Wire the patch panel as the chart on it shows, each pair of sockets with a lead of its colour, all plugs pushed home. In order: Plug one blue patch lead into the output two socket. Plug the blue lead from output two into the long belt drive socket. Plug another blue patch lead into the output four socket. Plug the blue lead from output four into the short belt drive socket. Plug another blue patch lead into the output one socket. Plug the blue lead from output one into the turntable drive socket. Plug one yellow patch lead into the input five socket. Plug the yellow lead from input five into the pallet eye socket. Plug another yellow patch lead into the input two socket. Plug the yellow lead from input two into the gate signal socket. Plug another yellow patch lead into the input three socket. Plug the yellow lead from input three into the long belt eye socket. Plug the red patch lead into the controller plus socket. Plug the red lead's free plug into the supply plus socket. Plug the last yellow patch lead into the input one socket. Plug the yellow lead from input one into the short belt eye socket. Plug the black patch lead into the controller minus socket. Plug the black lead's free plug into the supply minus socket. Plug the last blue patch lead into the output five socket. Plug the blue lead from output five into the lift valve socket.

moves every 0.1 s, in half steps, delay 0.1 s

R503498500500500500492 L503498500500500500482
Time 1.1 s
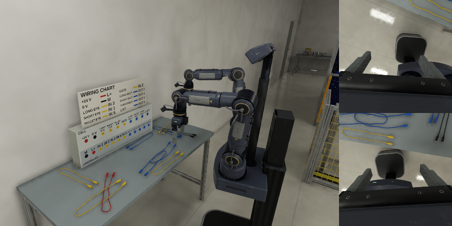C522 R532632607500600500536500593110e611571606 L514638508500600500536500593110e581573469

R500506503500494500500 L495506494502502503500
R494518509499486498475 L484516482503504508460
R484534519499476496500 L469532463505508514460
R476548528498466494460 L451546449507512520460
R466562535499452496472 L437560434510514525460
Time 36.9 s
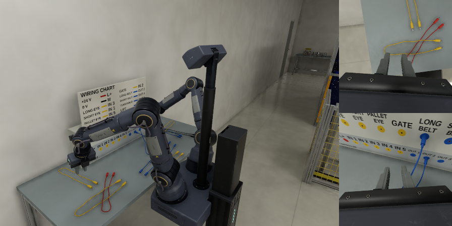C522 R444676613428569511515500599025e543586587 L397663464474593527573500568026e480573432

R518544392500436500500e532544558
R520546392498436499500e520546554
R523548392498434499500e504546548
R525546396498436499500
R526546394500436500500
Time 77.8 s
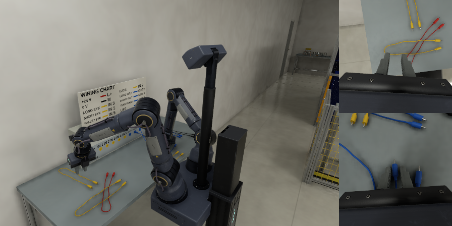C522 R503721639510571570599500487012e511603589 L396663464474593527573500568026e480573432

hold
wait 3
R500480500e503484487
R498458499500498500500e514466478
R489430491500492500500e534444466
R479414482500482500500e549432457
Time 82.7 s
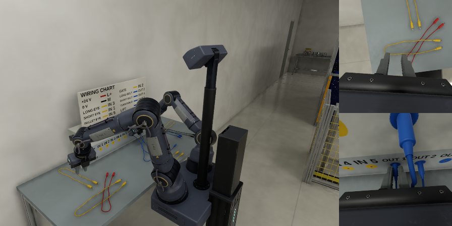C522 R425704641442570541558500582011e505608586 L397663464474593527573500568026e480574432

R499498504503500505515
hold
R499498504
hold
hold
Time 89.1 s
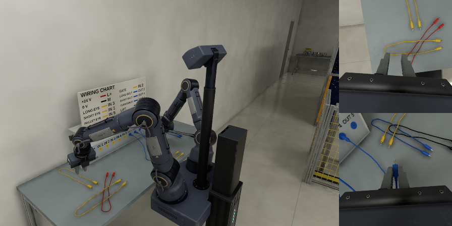C522 R492694646489571570599499517011e535586584 L396663464474593527573500568026e480574432

R435470534500436503500
R435472531500434503500
R436474530500436500500
R436474533500440500500
R434474536500448500500
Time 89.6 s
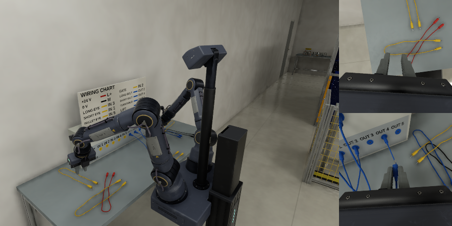C522 R475687654453571553574500567011e542587588 L397663464474593527573500568026e480574432

R434474538499462502500
R434472541499474502500
R446478533500486500500
R461484525502494501500
R480490515502498501500
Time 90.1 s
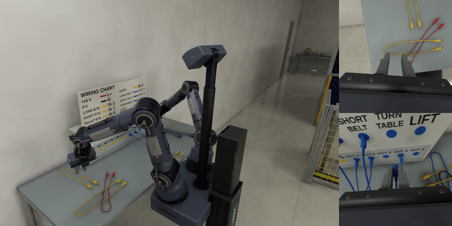C522 R461682663443571541558500581011e535591591 L396663464474593527573500568026e480574432

R491494508
R495496503
hold
R503498500
hold
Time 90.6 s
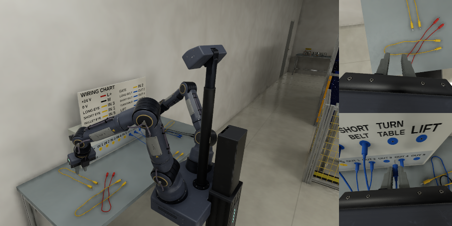C522 R458681664442571541558500581011e531593591 L396663464474593527573500568026e480574432

R502496501
R493488505
R485480508
R477478512
R476484516
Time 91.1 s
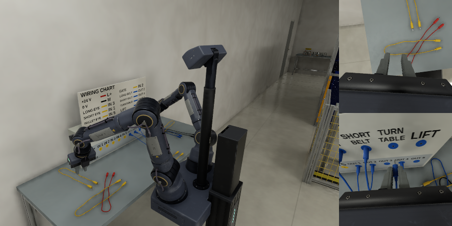C522 R455678666442571541558500581011e528593589 L397663464474593527573500568026e480574432

R479490516
R481492513
R485496511
R488498508
R491498508
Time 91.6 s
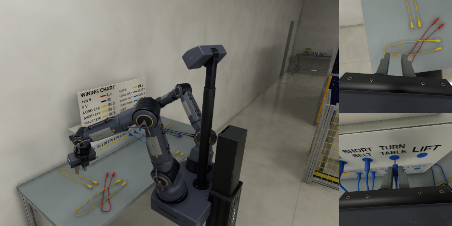C522 R450677670443571541558500581011e523596590 L396663464474593527573500568026e480574432

R491496508502500501500
R488496508
R488496511
R485496511502500504500
R485496511
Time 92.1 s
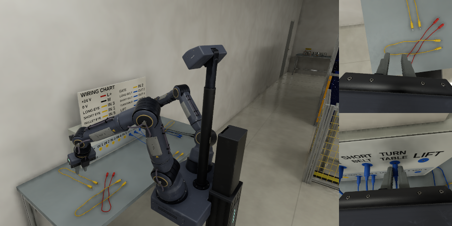C522 R448676672442571541558500582011e520598590 L397663464474593527573500568026e480574432

R483496514503502505500
R482496516506502505500
hold
R488496511505500504500
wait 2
R494496508
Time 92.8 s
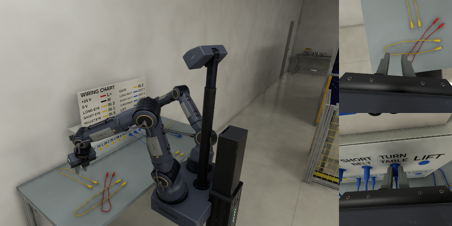C522 R447677672442570541558501581011e519599591 L397663464474593527573500568026e480574432

R499498502505500504515
hold
hold
hold
hold
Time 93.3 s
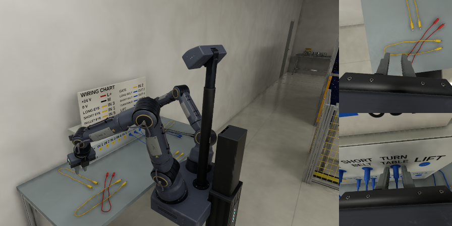C522 R446677673441569542558500582026e520599591 L396663464474593527573500568026e480574432

hold
R505494497 L504500501
R512486492 L507502516502502501500
R524472484 L511506533503506503500
R543458471 L519510558505510504500
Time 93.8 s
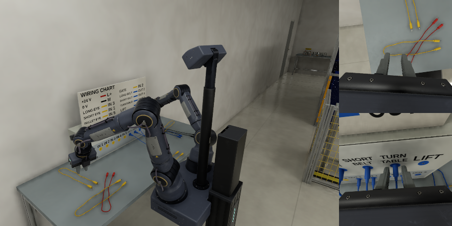C522 R448674671441568543558500581026e523596590 L397663467474592529575500567026e480574432

R562454458498500499500 L525516579506514505500
R583456444497496495500 L533520601508518506500
R599466435492494488500 L538524613509520508500
R613478428489490483500 L542524624512522507500
R615490425485488480500e555454444 L542526624512522507500
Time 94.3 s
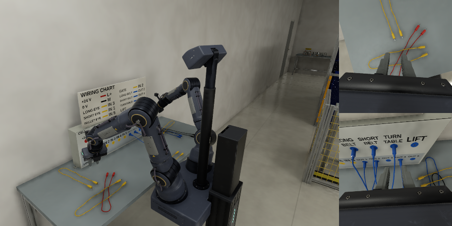C522 R470665657444574537555499584026e538581578 L406669493474588539584501554026e476574435

R620496426485486477500e540460440 L541524623512522507500
R620494426484486476500e530466436 L541524623512520505500
R620494426485486474500e528470435 L541526626512522505500
R614494429487488476500e526476441 L541526626513522506500
R598494439490490478500e520482449 L541524623513522506500
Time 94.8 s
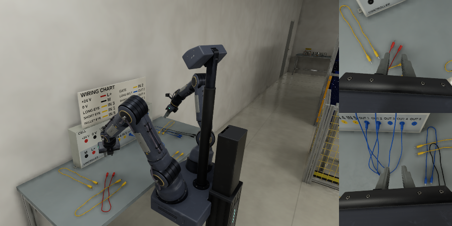C522 R499663639456587522545500589026e549572562 L415676525479583552593501537026e463576447

R585494449490490481500e510488457 L544524625515522504500
R559496464493492486500e496492468 L542524624513520503500
R539496475495496491500e484496476 L539522622513520503500
R526496485498498493500e479498482 L541524623513522503500
R516498490e481500489 L538522613513520503500
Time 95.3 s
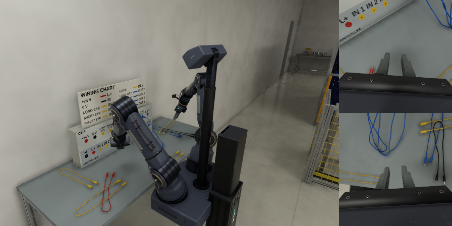C522 R514663630465592515540500592026e549570554 L426683558488576564598500519026e450584466

R508498494 L534518596512516502500
L528514578510514501500
L519510555507510501500
L512506536504506501500
L506502521504504501500
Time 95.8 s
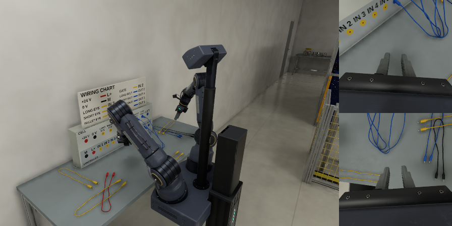C522 R514663630465593515540500592026e548570553 L432687576494572570600500508026e445591477

L504500511
hold
hold
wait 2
R501498496
hold
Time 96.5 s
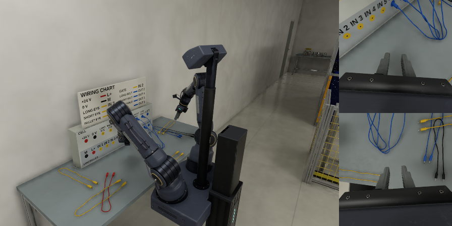C522 R514663630465593515540500592026e548570553 L433687578495571571600500507026e444593479

R501498496 L500498497
hold
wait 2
B499501497
B498502489
B496503476
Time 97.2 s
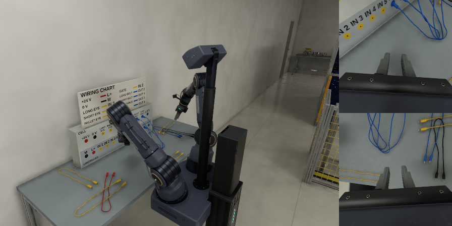C522 R515663630465593515541500591026e548570552 L433687578495571571600500506026e443593479

B493505463
B490507451
L502498497 B488509441
B487510433
B487512427
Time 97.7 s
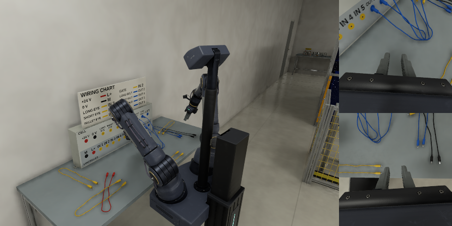C522 R540662626468593521555500584026e562570544 L451687589507571570600500490026e445593491

R499498497 B486512423
B485513418
B485512421
B485513420
B486511425
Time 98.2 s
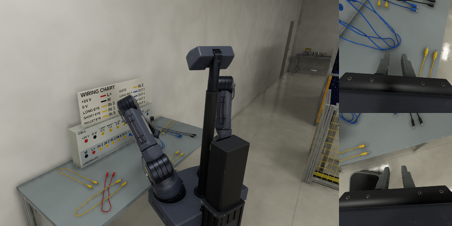C522 R580662611475593529576500565026e578570526 L484687600526571566593500463026e452593507

B487510430
B488509441
B490508450
B493506463
B495504474
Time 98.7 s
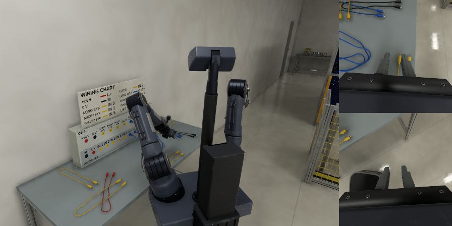C522 R608662592482593533588500547026e587570510 L512687601539571559583500444026e459593518

B497502488
hold
hold
L500514498
L500534500
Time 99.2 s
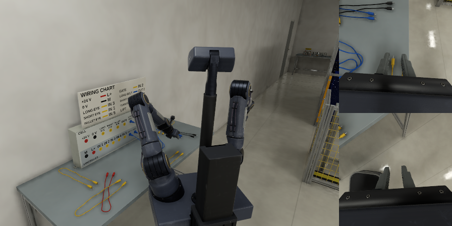C522 R611663588483593534590500544026e588570508 L516687601541571557581500441026e460593518

L500558502
L502572506
L504578508
L508568510
L508550510
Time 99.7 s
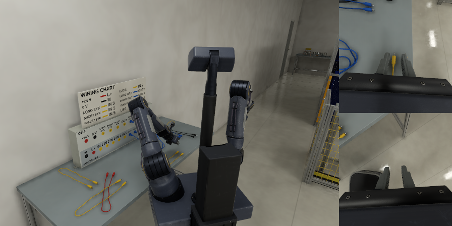C522 R611663588483593534590500544026e587570508 L516704603541571557581500441026e458606529

L508534506
L504518504
L502508502
L500502502
L500500500
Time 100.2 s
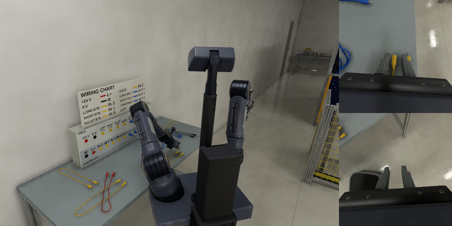C522 R611662588483593534590500544026e588570508 L518711605541571557581500441026e459610533

hold
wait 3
L502498498
hold
hold
hold
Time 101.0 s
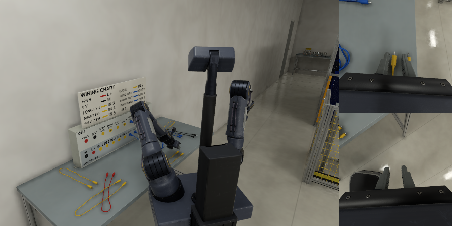C522 R611663588483593534590500544026e588570508 L518711605541571557581500441026e459610533

L500510500
L502524502
L502538502
L500542502
L500536500
L500526500
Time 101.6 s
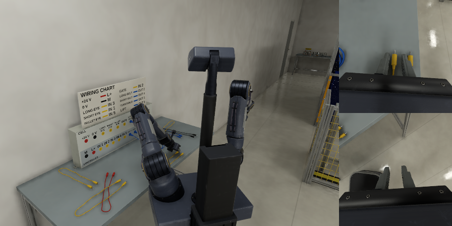C522 R611663588483593534590500544026e588570508 L518719606541571557581500441026e459618537

L500510500500502500500
L498502498
hold
L500500496500500500474
hold
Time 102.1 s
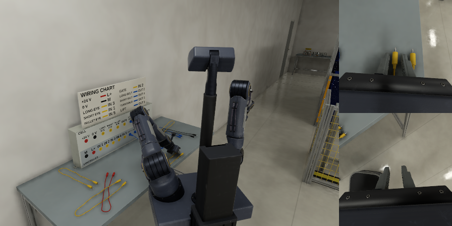C522 R611663588483593534590500544026e588570508 L519721606542571557580500440026e458619537

hold
hold
hold
hold
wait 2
L498480498
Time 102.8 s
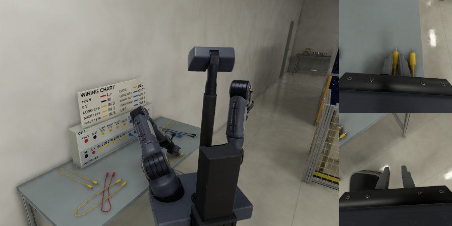C522 R611663588483593534590500544026e588570508 L519721606542571557580500440012e458619537

L498462498500498500500
L494444494500490500500
L490436488500482500500
L482444482500472500500
L474456476500464500500
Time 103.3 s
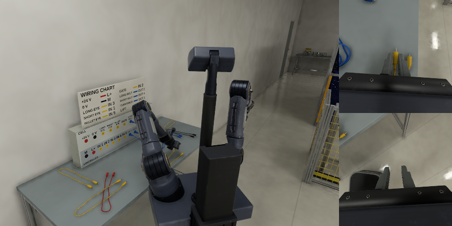C522 R611662588483593534590500544026e588570508 L516709604535571561587500450012e465605531

L464464470500452500500
L456466466500444500500e586438464
L448466466500440502500e588446460
L440468470500438502500e588454460
L428470476500438502500
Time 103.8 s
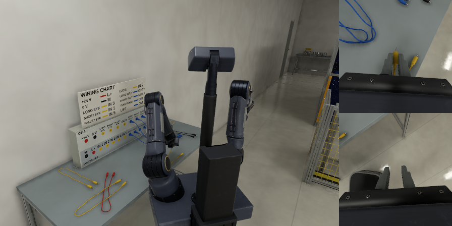C522 R611663588483593534590500544026e587570508 L505700596503571571600500497012e484590522

L418474482500438502500
L406480490500438500500
L396482498500438500500
L384486504500438500500e530508502
L378486510500440502500
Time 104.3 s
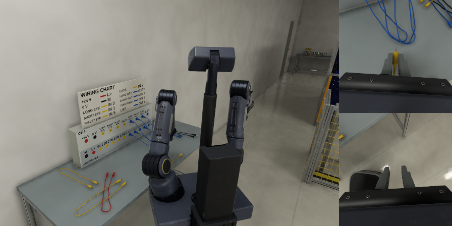C522 R611663588483593534590500544026e587570508 L481695595466571562587499549012e499587517

L368490516500442502500
L368496522500448500500
L374506532500458500500
L380512544500470500500
L390520556500484500500
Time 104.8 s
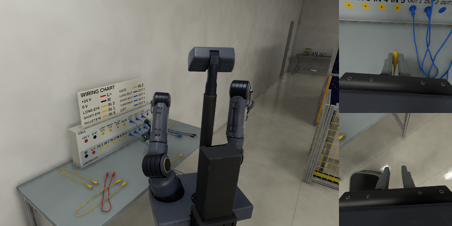C522 R611662588483593534590500544026e587570508 L448695603443571542560500580012e487595526

L400524560
L416524556e450552538
L436518546
L454512532
L470508522
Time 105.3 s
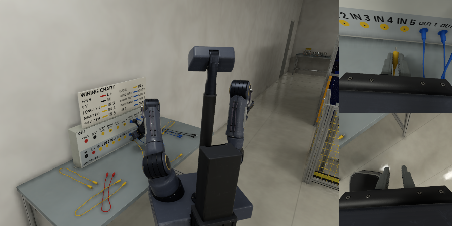C522 R611663588483593534590500544026e588570508 L428701615442571540557500582012e474606535

L484504512
L490502506
hold
L498498500
hold
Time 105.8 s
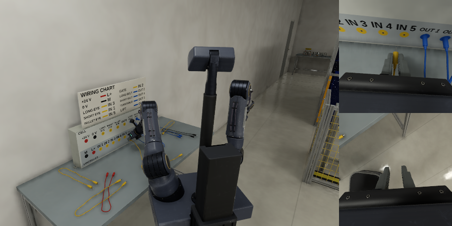C522 R611662588483593534590500544026e588570508 L425702618442571541558500581012e472609536

hold
L498504512
L496508526
L490510534
L486508532502500500500
L482504526
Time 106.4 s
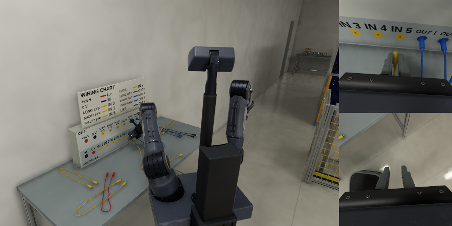C522 R611663588483593534590500544026e588570508 L424703622442571541558500582012e470613538

L480500518
L484500512
L486500508
L490498506
L490496506
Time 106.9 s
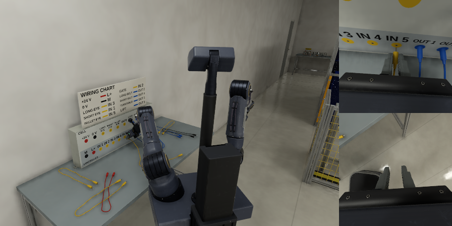C522 R611662588483593534590500544026e588570508 L419704628442571541558500581012e465619539

L488498506
L486496508502500502500
L484496510
L482496512504500504500
L482496512
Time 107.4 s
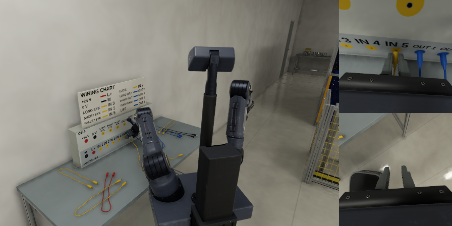C522 R611662588483593534590500544026e588570508 L417704629442570541558500582012e464621540

L480496512504502504500
L482496510504502504500
hold
hold
L482496510
L480494510
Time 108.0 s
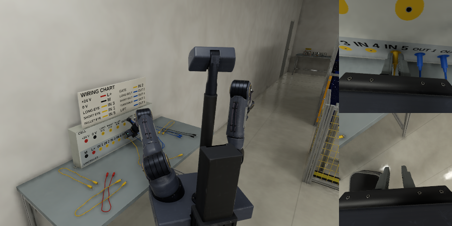C522 R611662588483593534590500544026e588570508 L416704630442570541558500582012e463622540

hold
hold
L488496504
L496498500504500504514
hold
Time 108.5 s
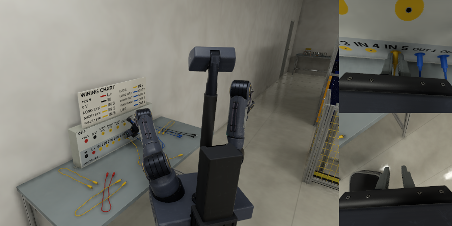C522 R612663588483593534590500544026e588570508 L416704630442570541558500581012e463622540

L496498498
hold
hold
L496496500502500502500
hold
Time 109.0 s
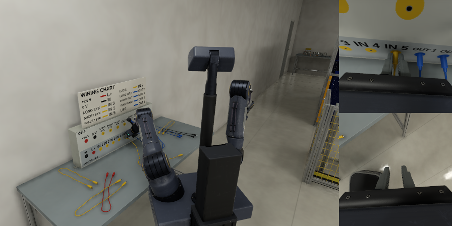C522 R611663588483593534590500544026e588570508 L416704630441569542558500581012e464621540

hold
hold
hold
L502496496
L510486490e514486498
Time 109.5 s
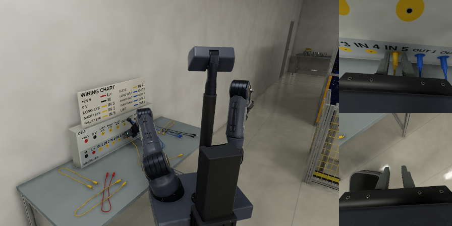C522 R611662588483593534590500544026e588570508 L416704630441568542558500581026e464621540

L524472480
L546460466
L566456454500504500500
L588454450500520500500
L602452454500536500500
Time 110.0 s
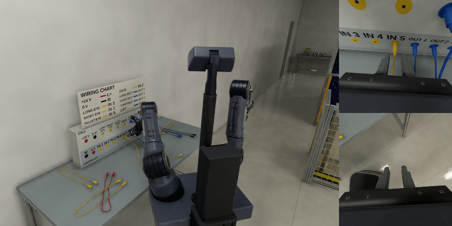C522 R611663588483593534590500544026e588570508 L429695622443568546563500578026e474606534

L608452462498552500500e538420442
L606456470498560500500
L606460474498564500500
L606464472498566498500
L606474470498564498500
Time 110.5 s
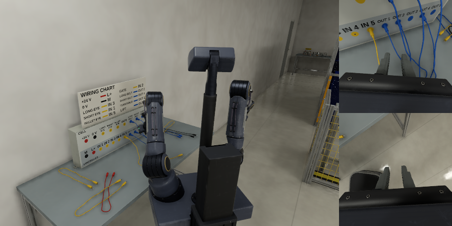C522 R611663588483593534590500544026e587570508 L457684614473569567593500537026e480588519

L602486468498562498500
L602496470498562498500
L604506470500564500500
L604520468500564500500
L602530466500566500500
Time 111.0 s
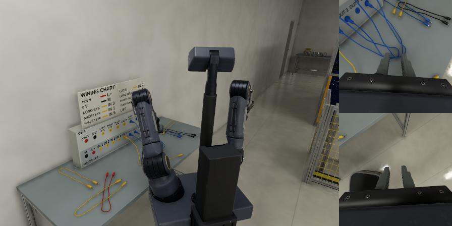C522 R611662588483593534590500544026e588570508 L484684606513570570598501482026e461587512

L604544464500566498500
L606554464500566498500
L604562464498564500500
L602564464500564500500
L590564470500554500500
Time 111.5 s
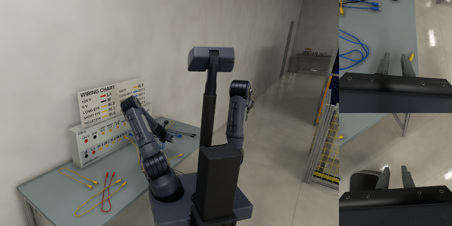C522 R611662588483593534590500544026e588570508 L511698597549571551572500431026e449602521

L572560480500540498500
L554548490500526500500
L532536498500514500500
L518522500
L508514500
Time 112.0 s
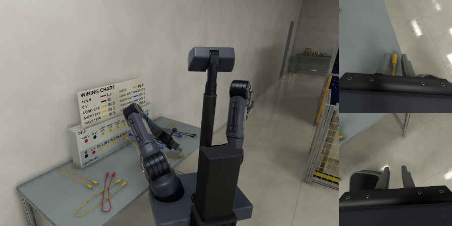C522 R611663588483593534590500544026e588570508 L523710595559571539556500417026e451613531

L502506500500500500500
L500500500
hold
hold
L502510500
L504524502500502500500
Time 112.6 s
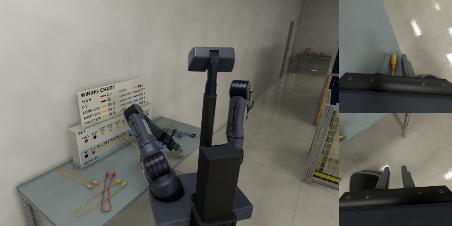C522 R611662588483593534590500544026e588570508 L524711595559571539556500417026e451615532

L504538504
L504540504
L502536500
L500524498
L500512498
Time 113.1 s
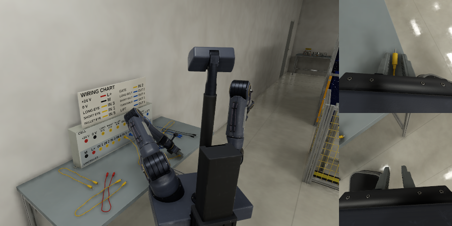C522 R611663588483593534590500544026e587570508 L525720596559571539555500416026e450623535

hold
hold
L498498498500500500474
hold
hold
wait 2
